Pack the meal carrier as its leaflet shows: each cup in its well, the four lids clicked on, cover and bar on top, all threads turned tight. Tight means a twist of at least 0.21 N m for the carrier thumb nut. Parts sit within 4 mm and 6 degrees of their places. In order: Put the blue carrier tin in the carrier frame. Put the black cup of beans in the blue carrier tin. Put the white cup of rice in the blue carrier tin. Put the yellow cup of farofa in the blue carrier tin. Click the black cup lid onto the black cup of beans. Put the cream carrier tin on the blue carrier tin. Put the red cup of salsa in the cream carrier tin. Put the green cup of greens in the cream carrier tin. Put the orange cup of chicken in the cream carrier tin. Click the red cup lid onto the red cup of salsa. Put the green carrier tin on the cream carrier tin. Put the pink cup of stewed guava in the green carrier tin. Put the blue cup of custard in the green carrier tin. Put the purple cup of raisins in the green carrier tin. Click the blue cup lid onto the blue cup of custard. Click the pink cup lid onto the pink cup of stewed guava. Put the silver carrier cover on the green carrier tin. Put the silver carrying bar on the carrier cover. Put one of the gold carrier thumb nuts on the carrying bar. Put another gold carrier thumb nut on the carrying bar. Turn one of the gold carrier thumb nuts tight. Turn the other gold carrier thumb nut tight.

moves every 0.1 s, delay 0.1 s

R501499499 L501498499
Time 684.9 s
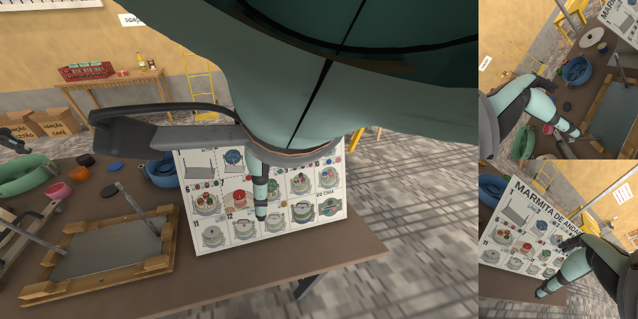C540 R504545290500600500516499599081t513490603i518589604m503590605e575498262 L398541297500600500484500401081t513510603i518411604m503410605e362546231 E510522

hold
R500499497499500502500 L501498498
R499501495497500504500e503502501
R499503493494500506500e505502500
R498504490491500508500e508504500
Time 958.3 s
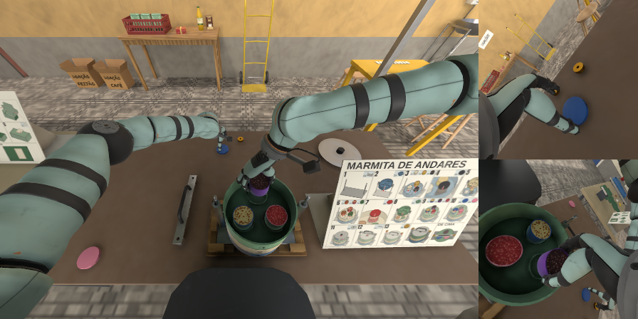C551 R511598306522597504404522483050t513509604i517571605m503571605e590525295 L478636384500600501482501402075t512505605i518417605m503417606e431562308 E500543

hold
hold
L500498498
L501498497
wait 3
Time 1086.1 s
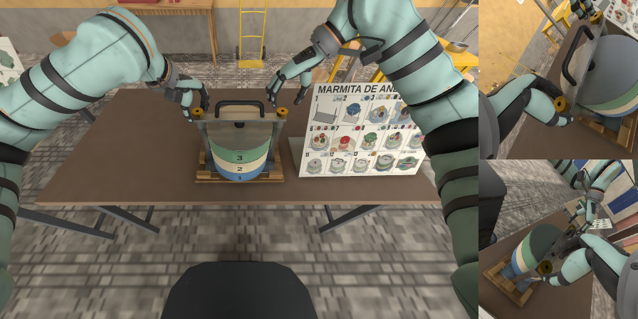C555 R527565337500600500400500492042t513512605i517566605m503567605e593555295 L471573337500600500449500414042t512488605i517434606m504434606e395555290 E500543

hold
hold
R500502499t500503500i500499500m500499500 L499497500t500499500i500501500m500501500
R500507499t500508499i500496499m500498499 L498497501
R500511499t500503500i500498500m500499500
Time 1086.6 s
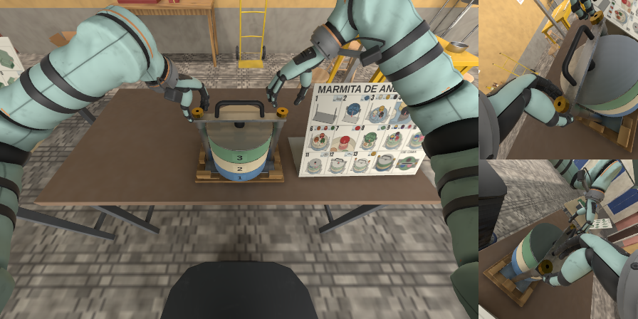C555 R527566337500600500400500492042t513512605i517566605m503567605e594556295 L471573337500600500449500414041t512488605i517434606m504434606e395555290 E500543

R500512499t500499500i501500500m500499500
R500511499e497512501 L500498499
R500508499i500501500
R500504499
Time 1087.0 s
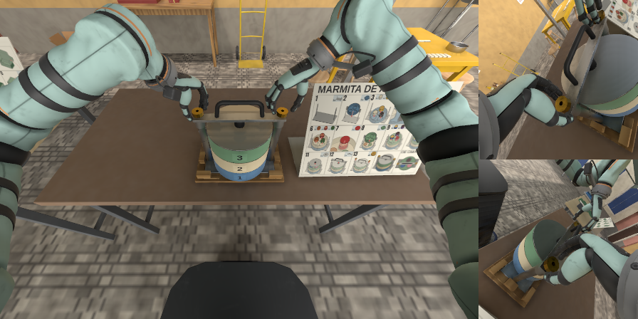C555 R527571338500600500400500492038t513515604i518565605m503566605e594560295 L470572337500600500449500414040t512487605i517434606m504434606e394555290 E500543

hold
hold
hold
Rt500505500i500495500m500495500 Lt500495500i500506500m500506500
hold
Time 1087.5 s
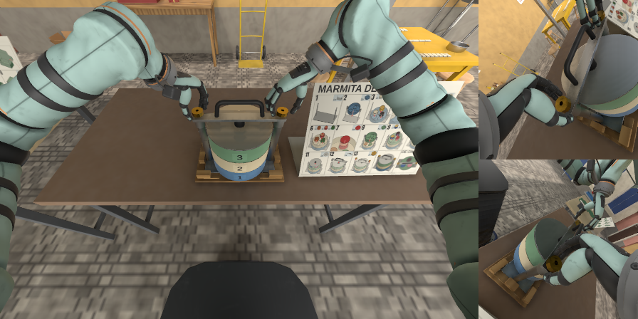C555 R527572337500600500400500492039t512514604i518565605m503565605e594561294 L470572337500600500449500414040t512487605i517434606m504434606e394555290 E500543

Rt500505500i500495500m500495500 Lt500495500i500506500m500506500
Rt500504500i500495500m500495500 Lt500495500i500505500m500505500
Rt500504500i501500500 Lt500496500i500502500
Ri500498500m501500500 Lt500498499i500504499m500501499
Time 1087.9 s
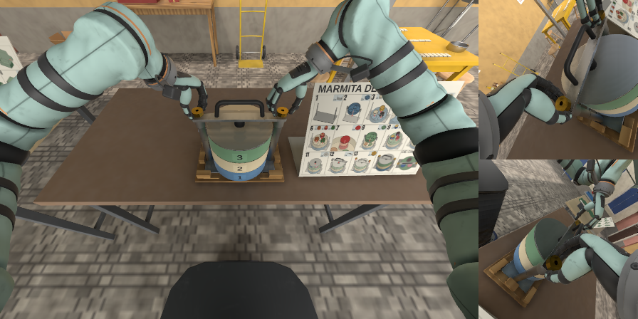C555 R527572337500600500400500492029t513519604i518560605m503559605e594561294 L470572337500600500449500414029t513482605i517440606m504441606e394555290 E500543

Rt501510497i500492498m501498499 Lt501492498i500508498m500503498
Rt501513496i499490497m500497498
R500498498500502500500t501511497i499491498 L500498498500502500500t501489497i500510497m500505498
R500498498500505500500t501512497i499489498m500494499 L500498498500506500500t501488497i500511497
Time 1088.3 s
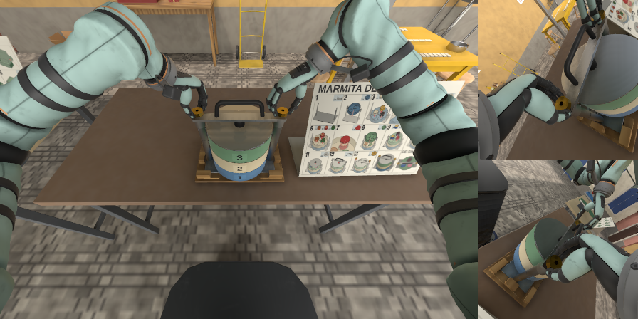C555 R527572337500600500400500492023t513523604i518559605m503558604e594561294 L470572337500600500449500414024t513478604i518441606m504442605e394555290 E500543

R500498499500517500500t501513496i500489497 L500498498500511500500t501486497i499512497m500505499
R500498499500536500500t501514496i500488497 L499498498500518500500t501488497i499510497
R501498499500546500500i499489497e519497488 L500498498500523500500t500491498i499509498m500504499
R501498499500548500500 L500498499501524500500
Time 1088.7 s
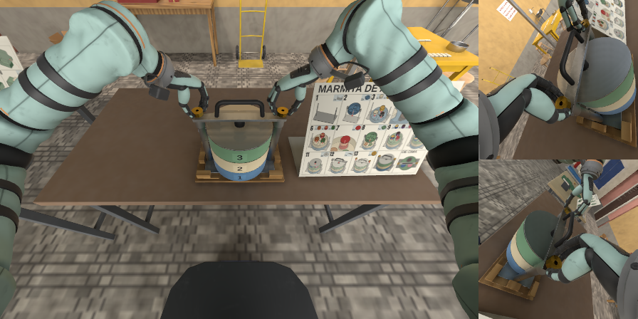C555 R527572337501600500405501530022t513523604i519558605m504557605e598561291 L470572337500600500432500427022t514477604i517442605m503443605e394557290 E500543

R501498499500546500500 L500498499500525500500
R501498499501543500500t501512497i499491498e504484498 L500498499500526500500t499492498
R501498499501541500500t501511497m500496498 L500498499500527500500e512510506
R501498499500539500500t500510498i499492498m500497499 L500498498500528500500t499494498i500508498m501503499
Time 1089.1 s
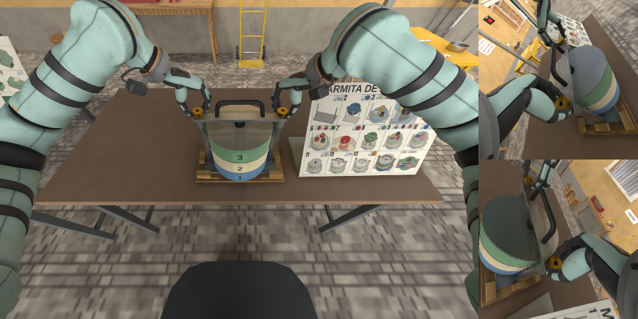C555 R527573337500600500444500583023t513523604i518558605m504557605e603555289 L471572337500600500409500458023t514477604i517442605m503443605e396561291 E500543

R501498499500538499500t500509498 L500498499500529500500t499495498
R501498499500539499500i500493498 L500498499500529500500i500507498
R501498499501539499500t500509498 L500498498500529500500t499493498
R502498499501539499500t499508498m500498499 L500498498501528500500t500490498i500510498m500504499
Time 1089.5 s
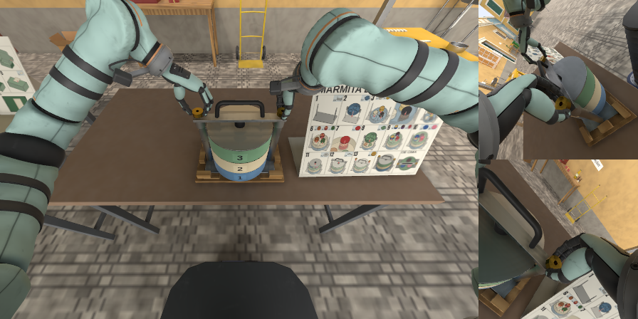C555 R526573337500600500500500600023t514522604i518558605m503557605e599544292 L471573337500600500400500502023t513478604i518442605m504443605e402563294 E500543

R501498499500542500500i499494499 L500498499501528501500t500487497i500511497m500505498
R501498499500545500500t499509498 L501498499500529501500t501486496m500506498
R502497499501536500500t500511498 L501497499500522500500i499512497m500507498
R502497499501517499500e484490503 L501497499500510500500t500488497i499510497
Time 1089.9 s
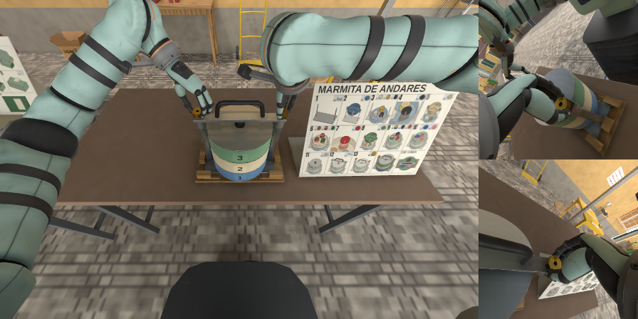C555 R527573338500600500559500581023t513521604i518557605m503557604e586527295 L471573337501600500410501543022t513478604i518443605m503443605e409559298 E500543

Rt500511498 Lt500491498i499509498m500505499
R502498498t500509498i499496499m500499500
R502498498500500501500t500508498i499497499 Lt500492498i499508498
R501498499500498501500t500504499i500498499m500500501 L500498499501497501500t500495499i500504499m500502499
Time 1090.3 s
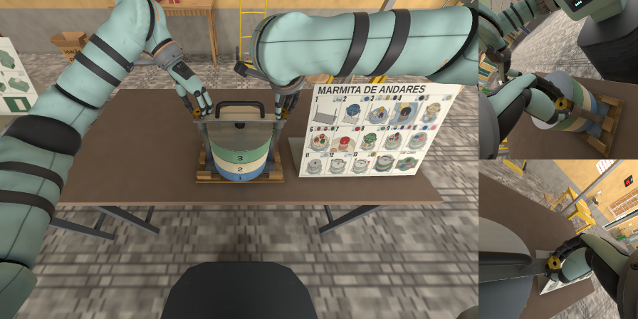C555 R527573338501600500566499575024t513520605i518557605m503556605e582524296 L471573337501600500412501548022t513478604i518443605m503443605e411558299 E500543

R500499499500494500500t499500500i500499500m500500499 L500498499501494501500t500499500i501500500m500500499
R500499498500483500500t500499500i500501500m500501500 L500498498500482500500t500501500i500499500m500499500e492510496
R500499498499468501500t500499500i500502500m500502500 L500499499500465500500t500501500i500498500m500499500
R500499498499459501500t499498500i500502500m500503500 L500499499500454500500t500502500i499498500m500498500
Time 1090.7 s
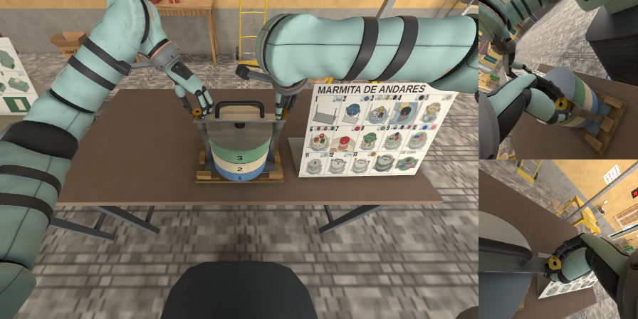C555 R526573338501600500551500586026t514519605i518558605m503557604e585527296 L470573337500600500404500528025t513479604i519442606m503441605e408560298 E500543

R501499499500458501500t499497500i500503500m500503500 L500498499500450500500t500503500i500497500m500498500
R501499499501459501500t500496500i500503500m500503500 L500498499500450499500i500497500m500497500e478501487
R500499499501461501500 L500498499501452499500t500503500m500497500
R500499499500462501500t500499500m500502501 L500499498500455499500
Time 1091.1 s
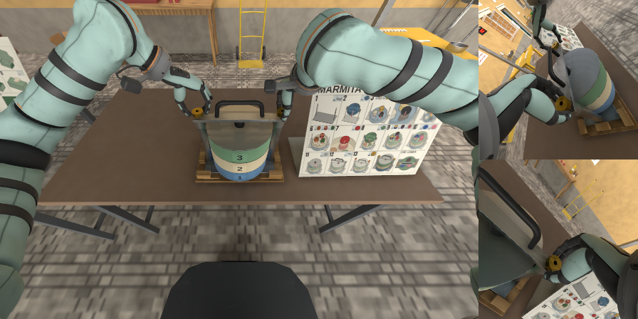C555 R526573337501600500491500600033t513516605i518562605m503561605e597543293 L470572337499600500410499456031t512482604i518438606m503439605e397562291 E500543

R501498500500462501500 L500498498500458499500e495484498
R501498499500461501500 L500498499500460500500
R500499499500460501500e501525497 L501498499500461500500i499500500
R500499499500458501500 L501498499500462500500
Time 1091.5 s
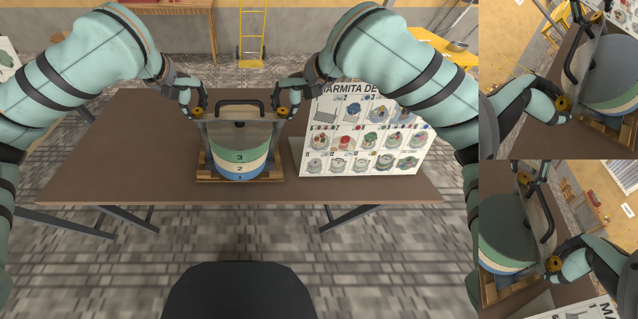C555 R526572337501600500437501578034t513515605i518562605m503562606e603554289 L470572337500600500455500411033t512483604i518437606m503437605e394554290 E500543

R501499499500456501500 L500498499500462500500
R500499499500454500500e483513511 L500498498500462500500e520475511
R499498499500452500500 L500498499501461500500
R499498500500450501500 L500498499500460500500
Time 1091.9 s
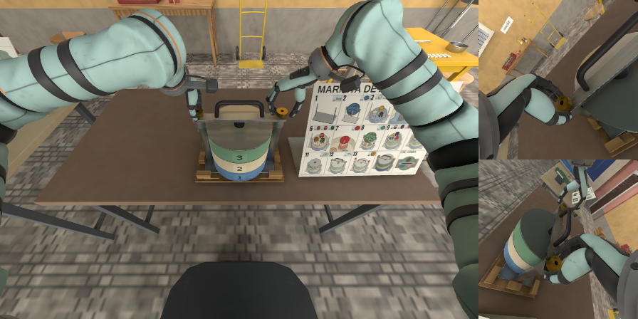C555 R526573338500600500402501521034t513515605i518562605m503562606e599561291 L470573337500600500511500401034t512483604i517437606m503437605e400542294 E500543

R500498499501450500500t500501500 L500498499500458500500
R500498498501462500500 L500497498501466500500
R500498499500482500500 L500496498501483500500
hold
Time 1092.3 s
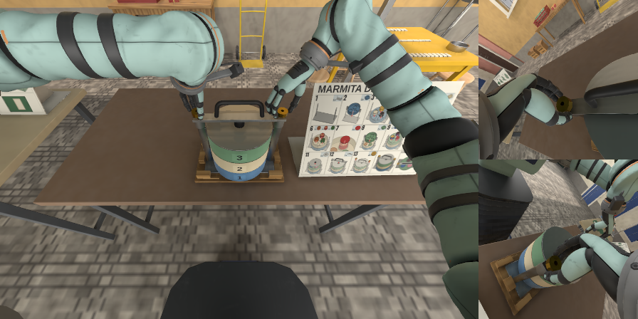C555 R526573337499600500409499459034t513516605i518562605m503562606e588559297 L470572337500600501560501420034t512483604i517437606m503437605e412526296 E500543

R499498498
R499498498501500499500
hold
Rt500506500i499495500m500495500 L500499499t500496501i500506500m501505500
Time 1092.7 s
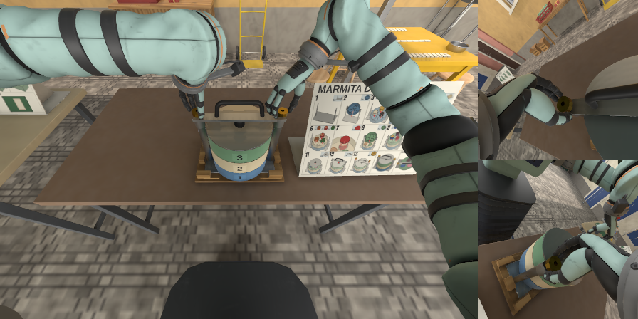C555 R526572337500600500409500458034t513516605i518562605m503562606e587558298 L470572337500600501561500421034t512483604i517437606m503437605e413525296 E500543

R499498499500502500500 L501500499499502500500
R499498499500505500500i500495500 L501500499499505500500t500495500m500505500
R499498499500508499500t500507498i500497499m500498499 L500499499500508500500t501495499i500504499
R500498498500519499500t500509498i500496499m500498499 L499498499500517500500t501491498i500507498m500502499e487523501
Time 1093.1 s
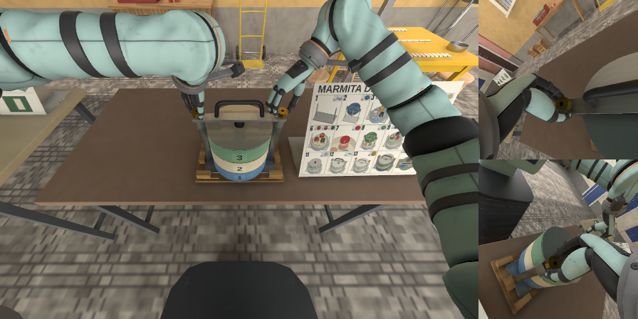C555 R526572338500600500407500463025t513520605i518558605m503557606e588558298 L470573337500600500557500418025t513480605i517442606m504442605e412526296 E500543

R500499498500535500500t500508498m500499499e519512489 L500499498500531500500t501488497i500509498m500503499
R499499498501544500500t502509498i500494499m500497499 L500499498500538499500t500490497i500508498
R499498498501547500500t502510498 L499498498500539499500m500503499
R500498498501547500500t503511498i499494499e518497488 L499498499500538500500t501492498
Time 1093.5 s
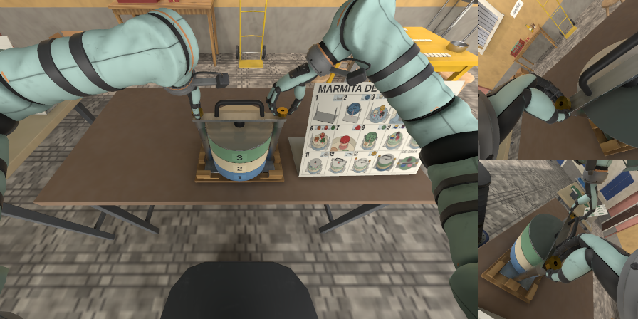C555 R526572337501600500401501516023t512521604i518557605m503556605e596561293 L470572337500600499514499401023t512478604i518442606m503443605e403539295 E500543

R500499498500545501500 L500498499500538500500i500507498
R500498499500542501500t503510498i499495499 L499498498500538499500i500508498
R499498499500540500500t503508498i500496499m500499500 L499499498500538499500
R499499499501538500500t502506499i500497499 L500499499500538500500t500493499i500508499
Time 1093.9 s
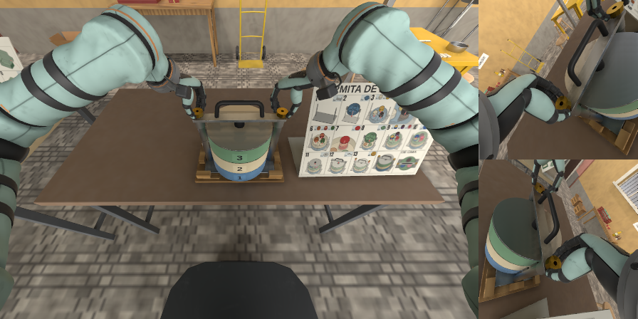C555 R526573338501600500433500574023t513521605i517557605m503556605e603557289 L470573337500600499457499410023t513478604i518442605m503443605e395553291 E500543

R500498499501537500500t502505499i500498499 L500498498500539500500
R500498499500537500500t502505499m501500500e487481509 L500498498500542500500e508520503
R500498499500537500500 L500499499500545500500t501495499i499506498m500501500
R499498499500537500500t501506499i500496500m500499500 L499499499500547500500t501497499i499505498
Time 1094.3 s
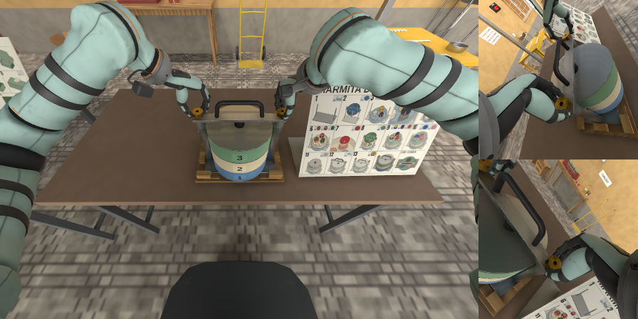C555 R526573338500600500484500599024t513521605i518558605m504556605e600548291 L470573337500600499412499452023t512478604i518442606m503443605e396561290 E500543

R499498499500537499500t502509498i500495499 L499498498500548500500t501498499i500504499
R499498499500539499500m500498499 L500498498500549499500m501500500e528497517
R499498499500541499500i499496499 L500498499500549499500t501496500i500507499m501501500
R500497499500533499500t502507499m500499500 L500498499501538500500t501493499i500508498m500502499
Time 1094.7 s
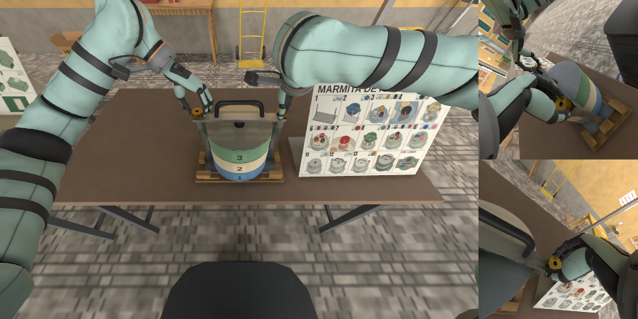C555 R526573337500600500541500591023t513521605i518557605m504556605e591534295 L470573337501600499403501524024t512479604i518442606m503443605e405562296 E500543

R500497499500516500500 L500498498501518500500t501492499m500503499
R500497499500504500500t502508498 Lt501495499i500506499m500502499
Ri500497499
Rt502507499i500498500 Lt501496499i499505499m500501500
R500498498500498500500t501503500i500499500 L499498499500497501500t501498500i500503500
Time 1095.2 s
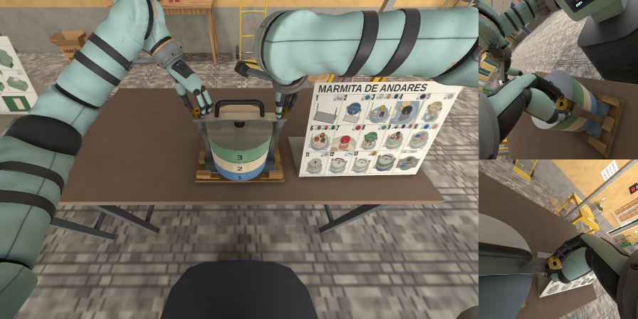C555 R526572337500600501560499580024t513520605i517557605m503556605e584525295 L471572337501600499412501547023t512479605i518442606m503443605e411559299 E500543

R500498498500494500500t500500501i500499500m500501500 L499498499500494501500t500499500i500500499m500501500
R499499499500484500500t500499500i500501500 L499499498500482500500t500501500i500499500m500499500
R499499499499470500500t500498500m500502500e523535499 L499499498500464500500t500502500i500499500m500498500
R500499498499462500500t500497500i500502500m500503500 L500499499500453500500t500503500i500498500m500497500e476513485
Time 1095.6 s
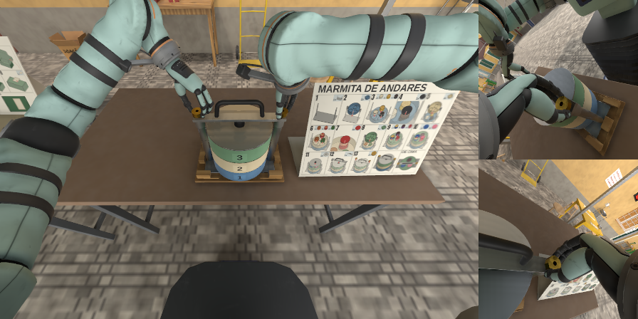C555 R526572337500600501549499587026t513519605i518558605m503557605e586528295 L470573337500600499406500535025t512479605i518441606m503442605e408560298 E500543

R501499498500461500500t500497500i500503500m500503500 L500498499500450500500t500503500i500497500m500497500
R500499499500461500500t500496500i500504500m500504500 L500498499500450500500t500504500i500496500m500497500
R500499499500462501500 L500498499501451500500e483494490
R500500499500463501500t500499500i500501500 L500499498501454500500
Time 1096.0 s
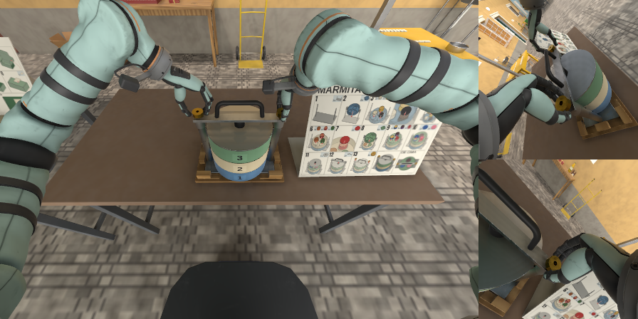C555 R526573338501600500493500600032t513516605i518562606m503560605e598545293 L470573338499600499407499463031t512482605i518438606m503439606e397562292 E500543

R501499499500463500500 L500498498501457499500t501501500i500500499
R501499499500463500500 L501498499500460499500t501500500
R500499499499462501500e500522499 L501498499500461500500e508480507
R500499499499459500500 L500498499500461500500
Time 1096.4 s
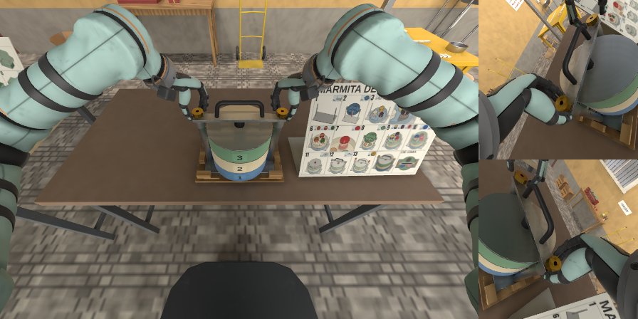C555 R526573338501600501441500581035t513515605i518563606m503562605e603555289 L470573338500600499450499414034t512484605i518437605m503438606e394554290 E500543

R500499499500456500500 L500498499500462500500
R500498499500454500500 L500498499500462500500
R500498499500453500500e476507514 L501498499500461500500
R499498499500452500500 L501498498500459500500
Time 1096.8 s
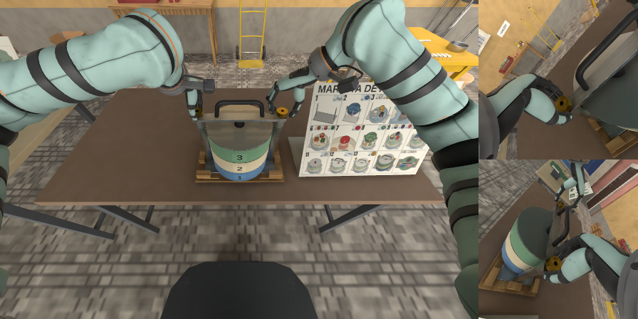C555 R526572337501600500404501527035t513515605i518563606m503562605e599560291 L470573337500600499507499400034t513484605i518437605m503438606e400542294 E500543

R499499499500451500500 L500498498500456501500
R500499499501462500500 L499497499501465501500
R500498499501483500500 L500496499501483500500
L500498498
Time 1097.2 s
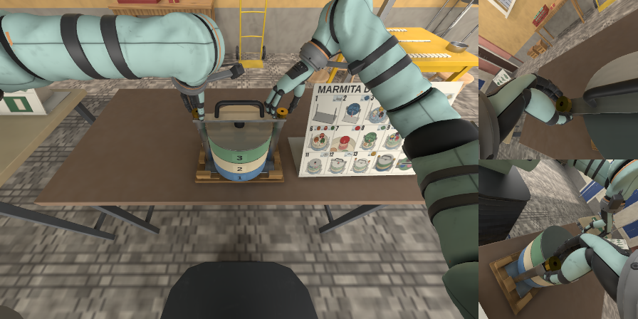C555 R526573338500600500408500461035t513515605i518563606m503562605e588559298 L470573338500600500561500421034t513484605i518437605m503438606e413525296 E500543

R499498498500500499500
hold
hold
R500499499500501500500t500507500i500494500m500495500 L500498499500501500500t500495500i500504501m500506500
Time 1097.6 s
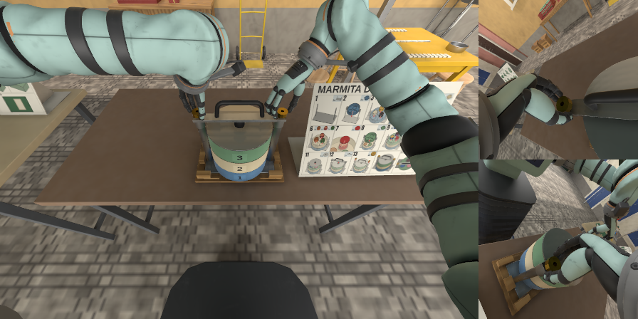C555 R526573338500600500409500458035t513515605i518563606m503562605e587558298 L470573338500600500564500423034t513484605i518437605m503438606e414524296 E500543

R500499499500503500500 L500498499500503500500
R500499499500506500500t500504499i500498500m500499500 L500498499500507500500t500495500i500505500
R500499498500512500500t500508498i500495499m500498499 L500498499500512500500t500497499i500502499m500501499e491517502
R500499498500527499500t500502499i500498500m500498500 L499499498500524500500t501491498i499505499m500501499
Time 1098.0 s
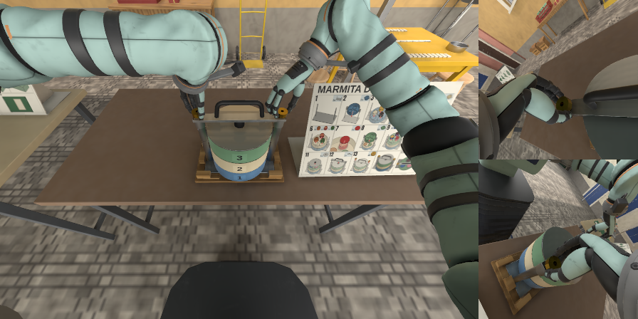C555 R526573338500600500407500462026t513520605i518558606m503559605e588559298 L470573338500600500560500420027t513481605i518441606m503443606e413525296 E500543

R499498499500541499500m500499500 L499499499500536500500t501490498i499505499m500502499
R499498499500547500500t502506499i500495499m500499500e523506485 L499498499500540499500t501487497i500507498m500503499
R500498498501548500500t502511498i500492498m500498499 L499498499500539499500t500485495i500509497m500504498
R500498498501546500500 L499499499500538499500t500487496i500508498e481539492
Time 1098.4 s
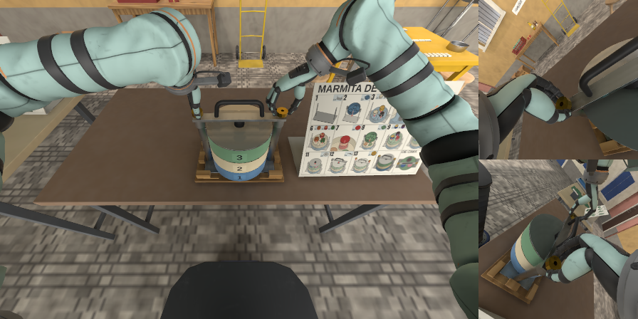C555 R526573338501600500401501516025t512520604i518558606m503558605e597561292 L470572337500600499516499401023t514478604i517443605m503444605e402539295 E500543

R499499499501544501500t503510498m500497499 L499498499500538499500t499486497i500509498m501505499
R499498499500542500500t503507499i499494499m500498500e505487498 L499498499500538499500t499487497
R499498499500539500500t503506499i499496499m500499500 L500498499501538499500
R500499499501537500500t503505499i499496499m501500500 L500498499501538499500t499490497i499507498m500504499
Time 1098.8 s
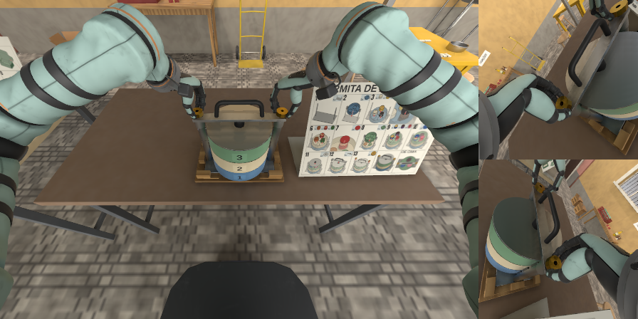C555 R526573338501600500433501574023t511522605i518557606m503557605e602556289 L470572337500600499460499409022t514478604i518442605m504444605e395553291 E500543

R500498498501537500500t503504499i499497499m500501500 L500498499500540500500t499493498i499505499m500503499e504521501
R500498499500536500500t502503499 L500499499500543500500t499495499i500504499m500502499
R500498499500536499500i500497499 L500498499500545500500t499497499i500503499
R499498499500537499500t502504499 L499498499500547500500e521507512
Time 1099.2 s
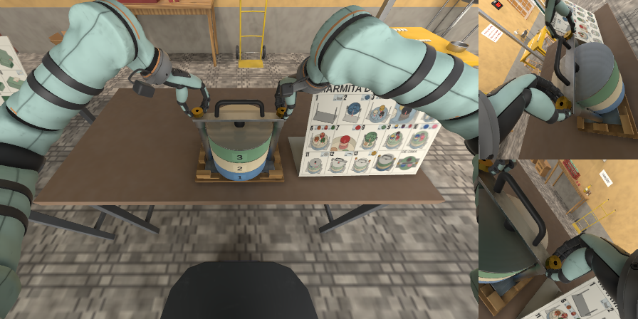C555 R526572337500600500483500599024t512521604i517558606m503557605e600546291 L470572337500600499414500449022t513478604i518442605m503444605e396562291 E500543

R499498499501538500500t502508499i500495499m500498500 L499498499500549500500t499496499i500504499
R500498498501540500500t502511498i500493499 L500499498500549500500t499494499i500507499m500503499
R500497498500539499500t502513497i499492498m500497499 L500498498501545500500t499491498i500509498m500505499
R500497499500525499500t502511498i499493498m500498499 L500498499501528499500t500490498
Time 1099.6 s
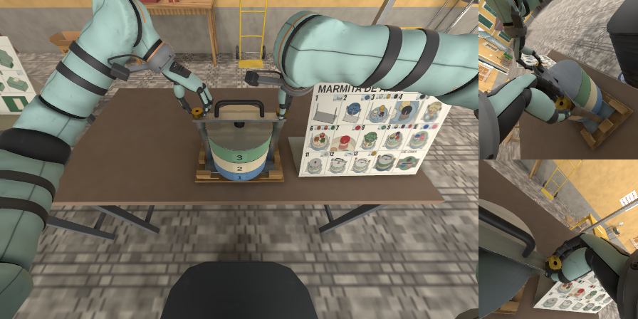C555 R526573337500600500540500592023t512521604i518557605m503556605e589531295 L470572337500600499402500520023t512478604i518442605m503443605e406562296 E500543

R500497499501509500500t502508498i499494498m500499499 L500498499500510500500
Rt502506499i500496499m500501500 Lt501492499i499506499
R500498499t502505499i500497499 Lt501494499i499505499m500503499
R500498499500499500500t501504499i500498499 Lt501496499i500503499m500502499
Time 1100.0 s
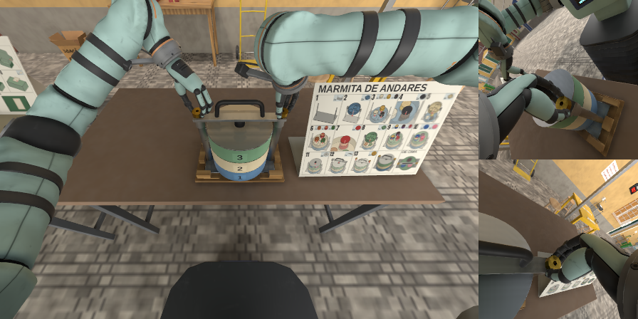C555 R526572337500600500559499580023t513521605i518557605m503556605e584525295 L470572337500600499410501544022t512478604i518442605m503444605e410559299 E500543

R500498499500496500500t500501500i500499500 L500499498500496500500t500498500i500501500m500501500
R500498499500490500500t499500500i499500500e507516502 L500499498500489500500t500500499i501500500m500499500
R499499499499477500500t500499500i500501500m500501500 L500499499500473500500t500501500i500499500e487511492
R500499499499465500500t500498500i500502500m500502500 L500499499500458501500t501501500i500498500m500498500
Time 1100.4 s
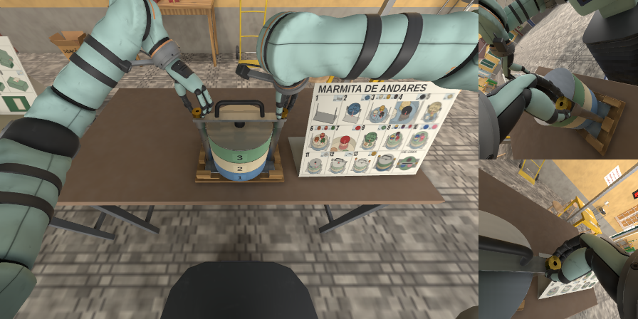C555 R526573338501600500553500585025t512520605i518558605m503557605e586528295 L470573337500600499407500537024t511479605i518441605m503443606e409560298 E500543

R501499498500461501500t500497500i500503500m500503500 L500499498500452500500t501502500i500497500m500497500
R501499498500461501500t500496500i500504500m500504500 L500498498501451500500t501504500i500496500m500496500e478504486
R500499499500462500500i500503500m500503500 L500498499501452500500t500503500
R500499499500463501500m500502500 L500498499500454499500t500503500i500499500m500497500
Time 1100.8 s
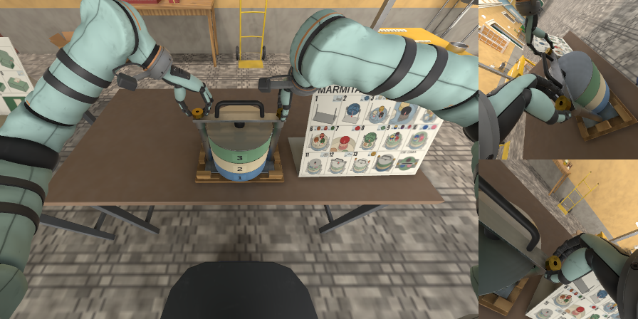C555 R526573338501600500500500600031t512517605i518561605m503560605e597543293 L470573338499600499405499470029t512481604i518438605m503440606e399563292 E500543

R500499499500463501500 L500498499500457499500
R501499499500462501500m500501500 L500498499500460500500i499501500e498483501
R501499499500462501500 L500498499500462500500
R500499499500461500500 L501499498500462500500t501500500
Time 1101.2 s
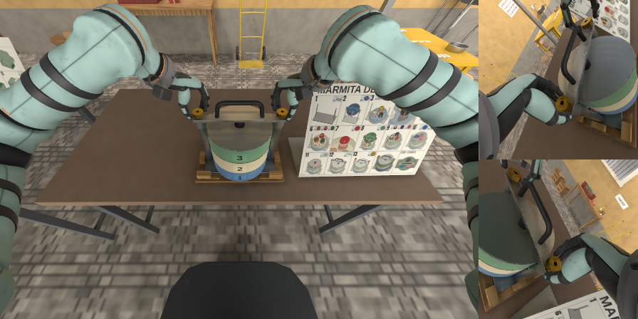C555 R526573338501600500446501584034t512516605i518563605m503562605e602554290 L470573338500600499444499417034t512484604i518437605m503437606e394556290 E500543

R500499499500458500500t501500500e490518505 L501498498500462500500
R500499499500455500500 L500498499500463500500
R500499499500453500500 L500498499500463500500
R499498499500452500500 L500498499500461500500
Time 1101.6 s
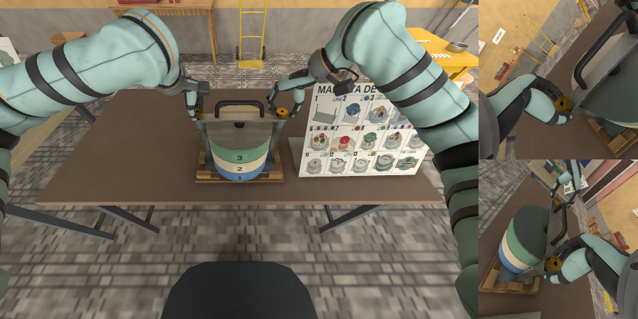C555 R526573338501600500406501535035t513515605i518563605m503562605e599561291 L470573338500600499498499400034t513484604i517438605m503437606e399544293 E500543

R499498499500452500500 L500498499501459500500
R499498499500455500500 L500497498501460501500
R499498499500472500500 L500497498500474501500e522480504
L500497499500491500500
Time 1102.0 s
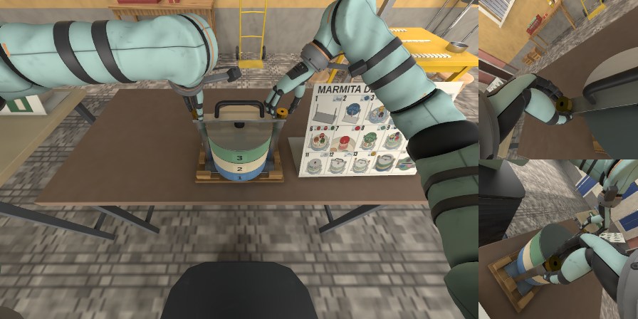C555 R526573338500600500406500465035t513515605i518563605m503562605e589559297 L470573338500600500555500417034t513484604i517438605m503437606e411527296 E500543

hold
R499498498501500500500
hold
hold
